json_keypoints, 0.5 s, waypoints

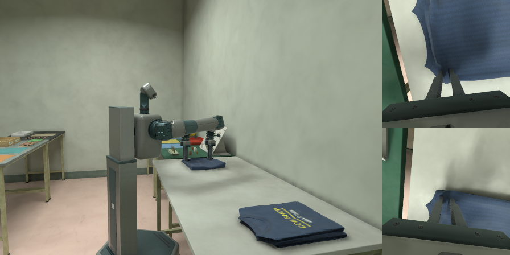R 681 34 21, 0 0 -100, -31 -95 -1, 23. L 473 102 21, 1 0 -100, -31 -95 0, 23. Base. Camera -736 -1637 520, 59 80 -11, 81 -59 1
{"right": {"points": [680.0, 33.2, 141.1, 687.2, 54.2, 21.2, 673.8, 13.3, 21.0]}, "left": {"points": [472.4, 102.4, 141.3, 466.7, 81.8, 21.2, 480.2, 122.9, 21.3]}, "base": [0.0, 0.0, 0.000]}

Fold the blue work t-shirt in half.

{"right": {"points": [680.8, 33.4, 141.1, 686.7, 51.3, 21.0, 674.9, 15.1, 21.1]}, "left": {"points": [472.8, 101.9, 141.5, 467.8, 83.6, 21.5, 479.7, 119.9, 21.6]}}
